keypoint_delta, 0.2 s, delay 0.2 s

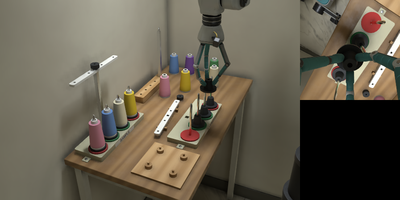R 183 515 1016, 0 100 0, -89 0 46, 23, tips 0 -18 199, 16 8 199, -15 9 199. Base. Camera 714, -2 50 87, 100 4 0

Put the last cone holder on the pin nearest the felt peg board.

R448499459485501506512501492t500505499i492495498m507496498 B500500500
